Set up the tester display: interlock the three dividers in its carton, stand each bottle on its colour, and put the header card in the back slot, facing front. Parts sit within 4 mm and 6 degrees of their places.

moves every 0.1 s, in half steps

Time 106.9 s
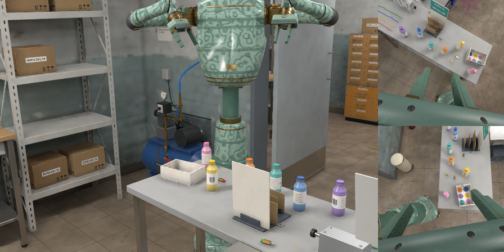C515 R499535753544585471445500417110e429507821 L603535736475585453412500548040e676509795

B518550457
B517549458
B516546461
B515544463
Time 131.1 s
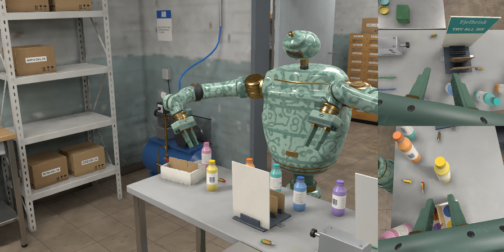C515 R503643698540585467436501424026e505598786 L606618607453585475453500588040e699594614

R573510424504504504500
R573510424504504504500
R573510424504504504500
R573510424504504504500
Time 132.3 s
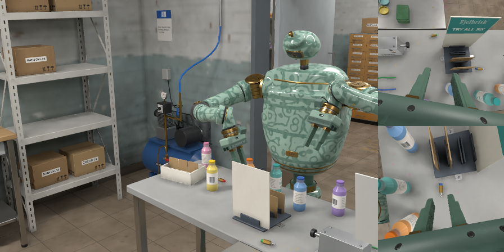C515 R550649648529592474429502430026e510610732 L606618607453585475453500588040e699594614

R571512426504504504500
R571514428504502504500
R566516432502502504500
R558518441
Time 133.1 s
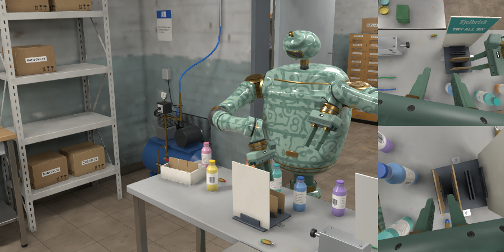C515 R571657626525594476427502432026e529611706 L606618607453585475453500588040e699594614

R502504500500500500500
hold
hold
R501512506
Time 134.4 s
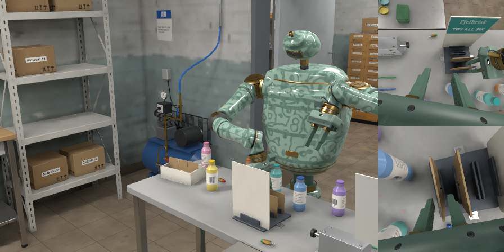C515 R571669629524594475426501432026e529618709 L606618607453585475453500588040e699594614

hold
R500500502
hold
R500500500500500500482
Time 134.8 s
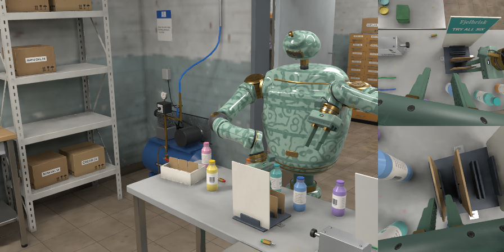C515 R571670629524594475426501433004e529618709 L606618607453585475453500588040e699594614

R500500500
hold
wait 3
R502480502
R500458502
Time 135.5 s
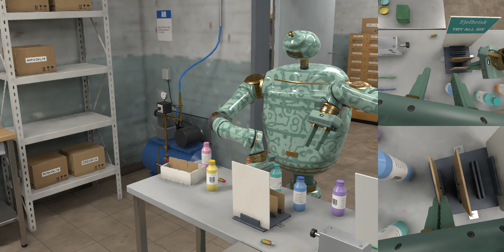C515 R571668629523594475426501433002e529618709 L606618607453585475453500588040e699594614

R498436502500502500500
R493424507500506500500e484468499
R480416524500514500500
R462416543502520500500
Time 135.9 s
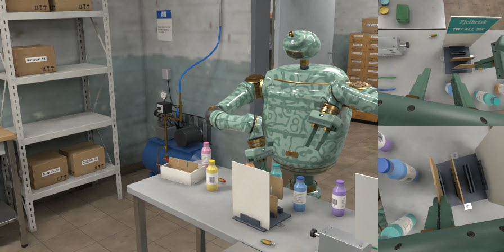C515 R570655630523594474423500436002e524611710 L606618607453585475453500588040e699594614

R446428559502524500500
R439444571500526500500
R433458578500528500500
R428470582502528500500
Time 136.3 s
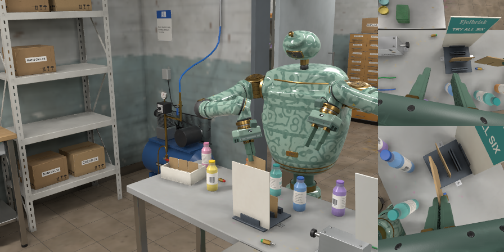C515 R556639646516594469411500454002e512605724 L606618607453585475453500588040e699594614

R426478584502530500500
R426482584502532500500e465496593
R426484586502534500500
R426484586502534500500
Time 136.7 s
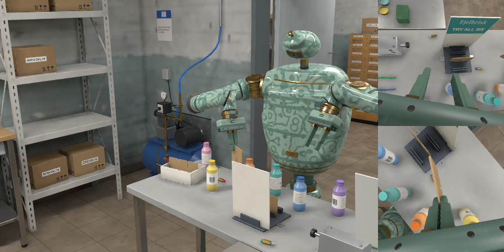C515 R540635664509594466403500476002e504603745 L606618607453585475453500588040e699594614

R426486586502534500500
R426486584502536502500
R426484586502536502500
R424484585502534500500
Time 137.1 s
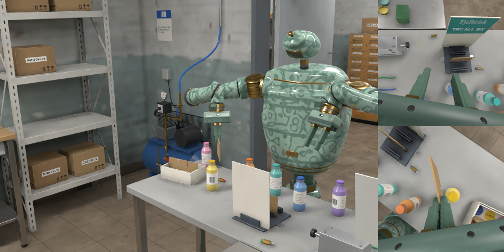C515 R524631682499594465400500502002e502599767 L606618607453585475453500588040e699594614

R424484585502534500500
R426486588502534500500
R428486586502534500500
R426488586500532500500
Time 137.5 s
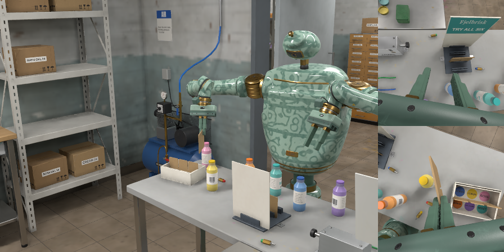C515 R508628701491594467404500527002e506592789 L606618607453585475453500588040e699594614

R426496586500530502500
R428506586502530502500
R432526580502528500500
R437548573500526500500
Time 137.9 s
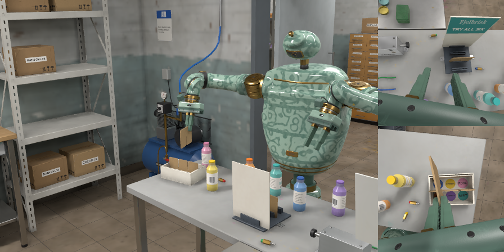C515 R492630719484594470412500548002e515584806 L606618607453585475453500588040e699594614

R455564554500522502500
R473570536500518502500
R486558517502512500500
R497540506502506500500
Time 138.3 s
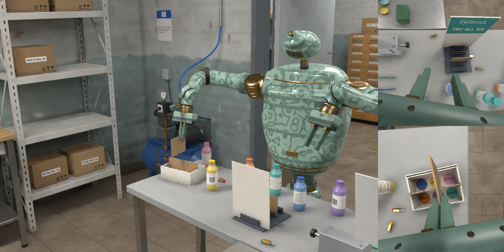C515 R485644728479594473419500559002e518581811 L606618607453585475453500588040e699594614

R502520502
hold
hold
hold
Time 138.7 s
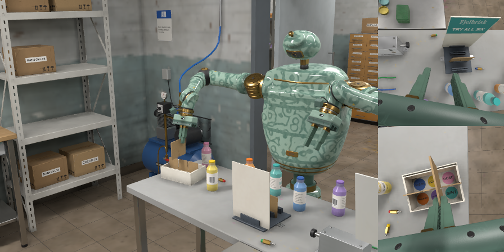C515 R485647728479594473420499560002e518582810 L606617607453585475453500588040e699594614

R498506498498502500500
R498514498
R500518500498500502500
R500518500
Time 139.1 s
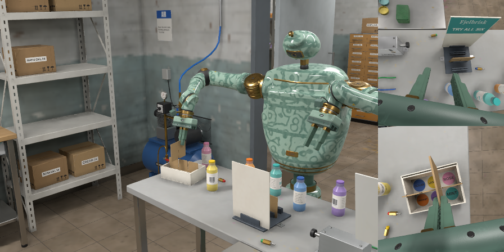C515 R485649728478594472420500560002e518582810 L605618607453585475453500588040e699594614

R500524500
R500532500
R500538500
R500546500
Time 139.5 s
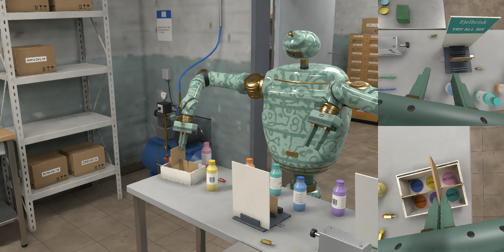C515 R484656727478593472420499560002e517583809 L606618607453585475453500588040e699594614

R500548500
R500550500
R500544500
R502538502
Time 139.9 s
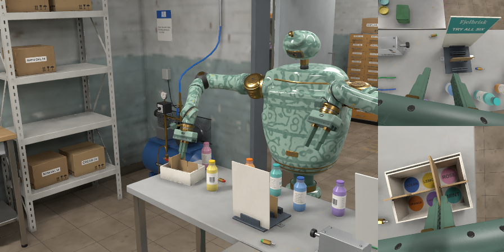C515 R484665727478593472420499560002e515587806 L606618607453585475453500588040e699594614

R502528502
R500520500
R500520500
hold
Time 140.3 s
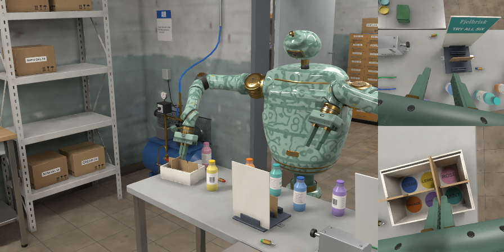C515 R484668727477593472420499560002e515587806 L606617607453585475453500588040e699594614

hold
R500524502
R500526502
R500528502
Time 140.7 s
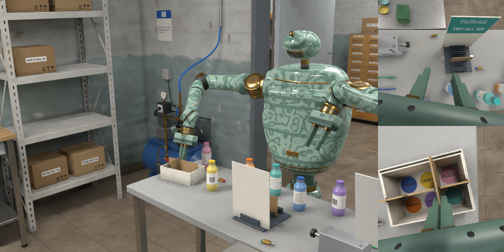C515 R484670727477593472420499560002e514588805 L606618607453585475453500588040e699594614

R500530502
hold
R502522502
hold
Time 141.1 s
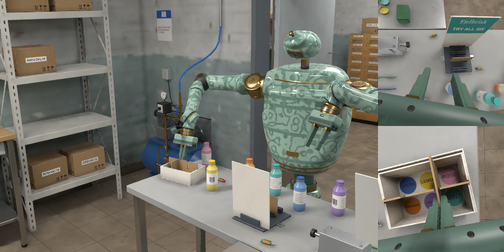C515 R484671727477593471420499560002e514588805 L606618607453585475453500588040e699594614

hold
R498502500500500500500
hold
hold
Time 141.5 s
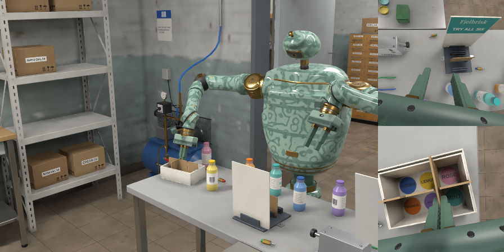C515 R484671727477593471420499560002e514588805 L606618607453585475453500588040e699594614

hold
R500500500
hold
hold
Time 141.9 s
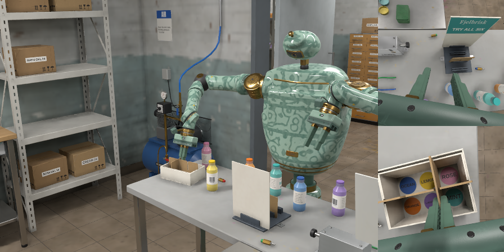C515 R484671727477593471420499560002e514588805 L606617607453585475453500588040e699594614

hold
hold
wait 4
R500500500500500500524
hold
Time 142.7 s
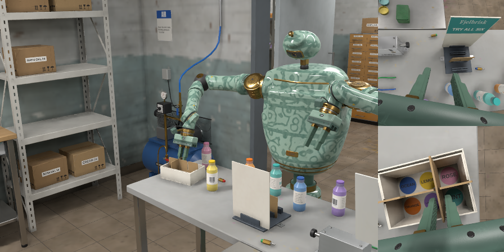C515 R484671727477593471420499560026e514588805 L606618607453585475453500588040e699594614

hold
hold
R502494502
R502486502500500498500
R502468502
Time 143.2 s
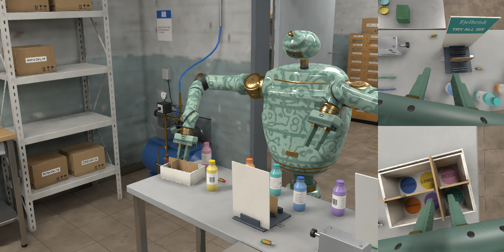C515 R484670727478593471420499560026e515588806 L606618607453585475453500588040e699594614

R502438498500496498500
R509416485500488500500
R523412468500482500500
R535420449500478498500
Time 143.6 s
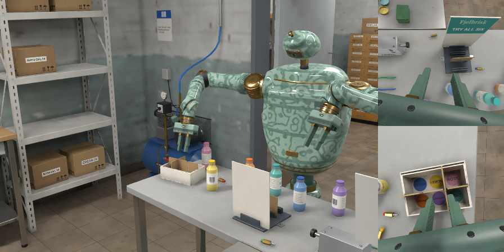C515 R487653724480593470416499554026e516584808 L606617607453585475453500588040e699594614

R547442430500474498500
R558464417500472500500
R562482413500470500500
R564494411500468498500
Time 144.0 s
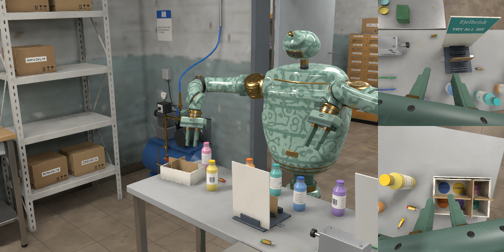C515 R498645707487593467406499535026e510592797 L606618607453585475453500588040e699594614

R564502411498468498500
R564506411498468500500
R564508411500466500500e478534408
R566508414500464498500
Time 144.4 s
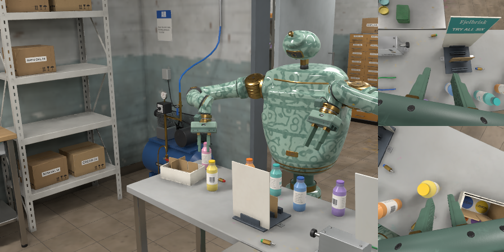C515 R512646687496594465401500511026e504602778 L606618607453585475453500588040e699594614

R564508413498466498500
R564510413498466500500
R564508413498464500500
R564508415500466500500
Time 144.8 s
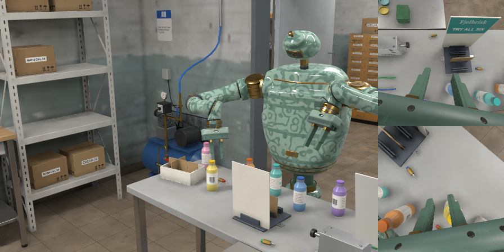C515 R526648668506594465401501484026e503607756 L606618607453585475453500588040e699594614

R564508415500466500500
R564508413498466500500
R562510415498468498500
R562510415498470498500
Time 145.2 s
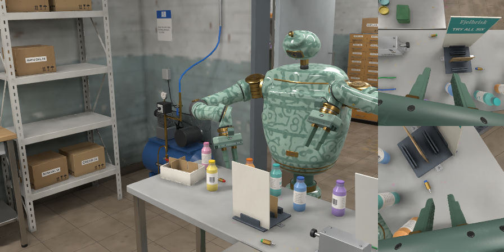C515 R540650649515594469409501459026e509609734 L606618607453585475453500588040e699594614

R562510415498472500500
R562512415498472500500
R562514415498474500500
R555516423498478500500
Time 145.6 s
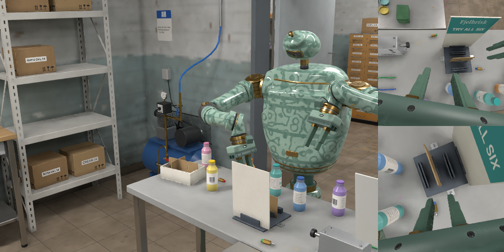C515 R554653630522594473419502441026e520608714 L606618607453585475453500588040e699594614

R546518436498484500500
R535518451498488500500
R521520468498492500500
R510518483500496500500
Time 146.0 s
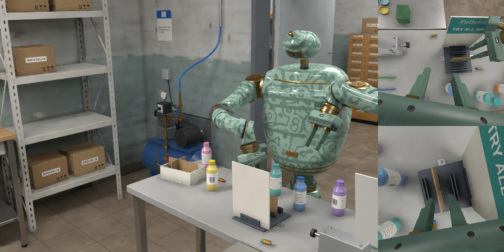C515 R562656620524594475426501433026e531608703 L606618607453585475453500588040e699594614

R503510494
R500502500498500500500
hold
hold
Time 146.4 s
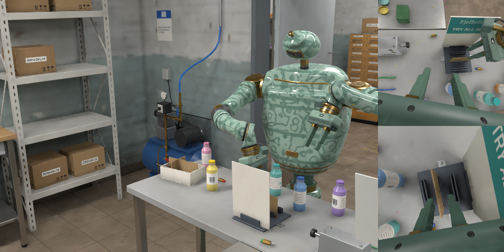C515 R563658618525594475427501432026e532608702 L606618607453585475453500588040e699594614

R503510508
R505522514500502500500
R503534516
R501540512
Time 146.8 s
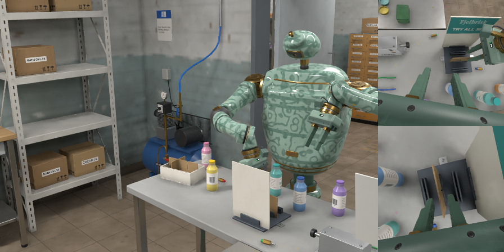C515 R563662620525594475426501433026e531611704 L606618607453585475453500588040e699594614

R499536508
R498526504e506520505
R498514502
hold
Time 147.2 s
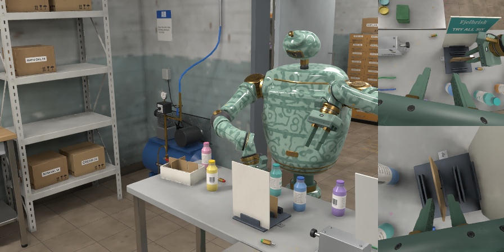C515 R563669621525594475426501433026e532615705 L606618607453585475453500588040e699594614

hold
R500498502500502502492
hold
R502500500500500500500
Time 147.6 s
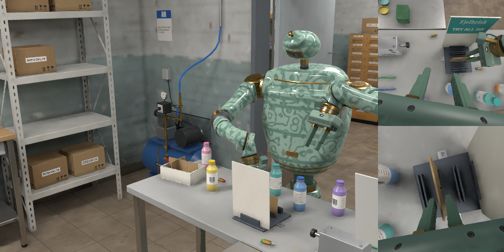C515 R563669622523594475425501433018e532615705 L606618607453585475453500588040e699594614

R502500500
R500500500500500500482
R500500502
hold
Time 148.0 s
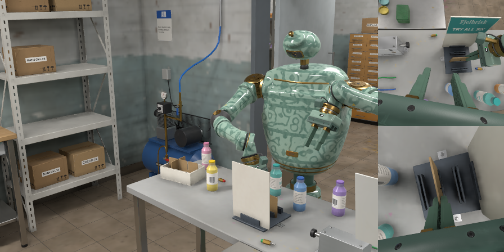C515 R563669621524594475426501433002e532615705 L606618607453585475453500588040e699594614

hold
hold
hold
R500480502
R500458502
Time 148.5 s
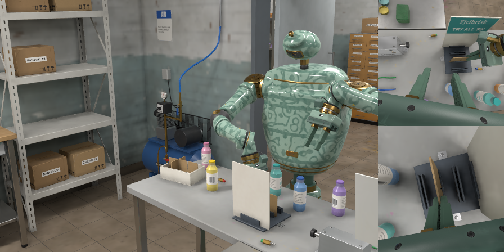C515 R563668622524594475426501433002e531615705 L606618607453585475453500588040e699594614

R500436502500504500500
R495424508500512500500
R482416524502522500500
R466416545502528500500
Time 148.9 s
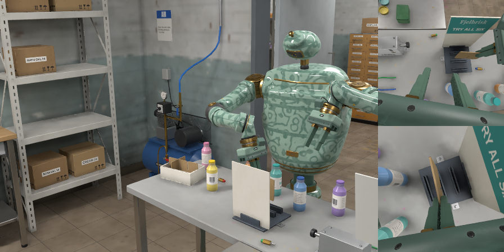C515 R560650625520594472418501443002e526607707 L606618607453585475453500588040e699594614

R454426564500530500500e443478557
R447442577500530500500
R442458585502532500500
R438466589502532500500
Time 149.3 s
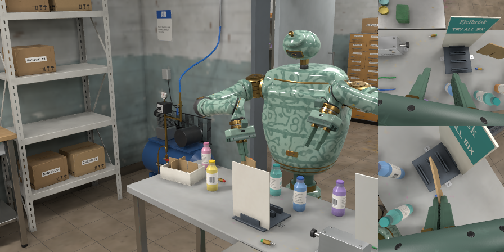C515 R549638642513594467407500463002e513603722 L606618607453585475453500588040e699594614

R437474593502532500500
R435480593502532500500
R435484593500530500500
R437484593500530500500
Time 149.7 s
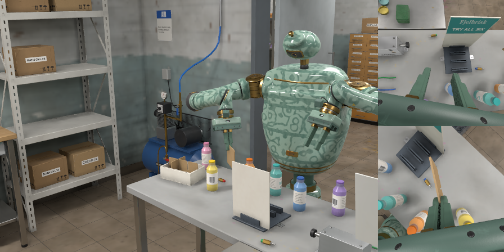C515 R537634659506593465401500483002e504601742 L606618607453585475453500588040e700594614

R437482595502532500500
R435482594502532500500
R435484594502532500500
R435484593502532500500
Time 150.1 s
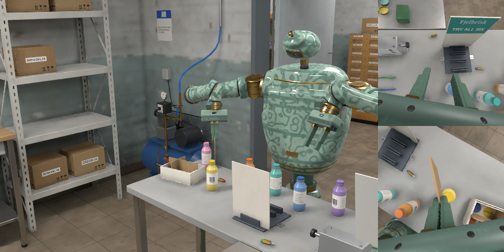C515 R521630682497593464401500510002e502597766 L606618607453585475453500588040e700594614

R435484593502532500500
R435486594502532500500
R435494594500532500500
R437506595500532500500
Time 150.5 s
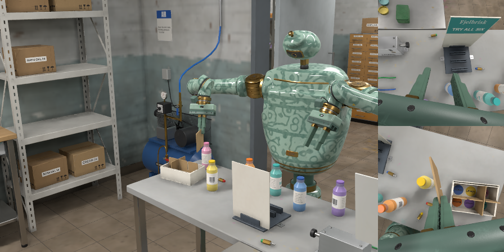C515 R507628702488593466406501533002e506591789 L606618607453585475453500588040e699594614

R440526589502532502500
R446546581502530502500
R460562561500528500500
R474568538500526500500
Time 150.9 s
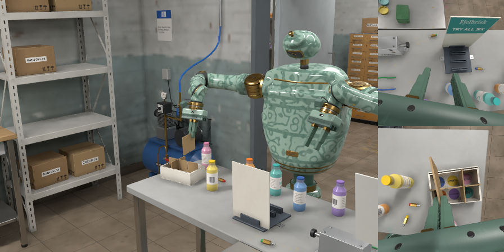C515 R497639718481593470416500553002e515585806 L606617607453585475453500588040e699594614

R488558519502518502500
R497540508502512502500
R500520502
hold
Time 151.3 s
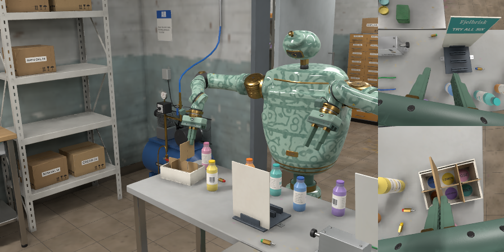C515 R496646719478593472420499560002e515585806 L606618607453585475453500588040e699594614

hold
hold
R502506496
R503514494
R500518496
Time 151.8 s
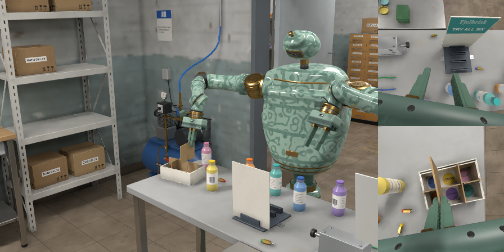C515 R496648719478594472420499560002e514586805 L606618607453585475453500588040e699594614

R500518500498500502500
R500522500
R502528500
R500540500
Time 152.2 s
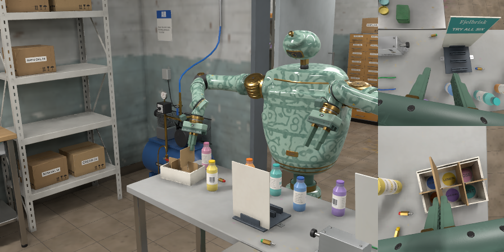C515 R496653718477593471420499560002e514587805 L606617607453585475453500588040e699594614

R500548500
R500550502
R500550502
R500546500
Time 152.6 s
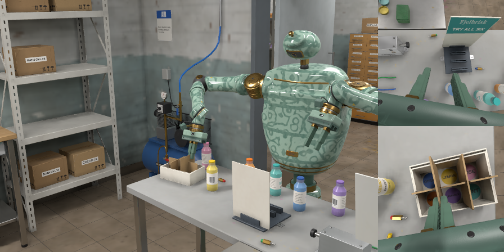C515 R495665718478593471420499559002e513590803 L606618607453585475453500588040e699594614

R500540500
R500532502
R500526502
R500528502
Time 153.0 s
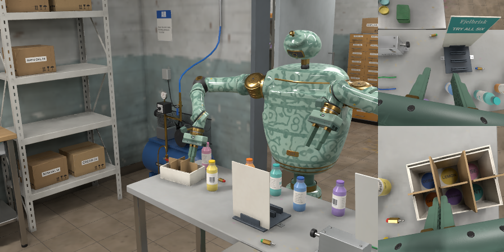C515 R495668718476593470420499560002e512592802 L606617607453585475453500588040e699594614

hold
hold
hold
R500498500
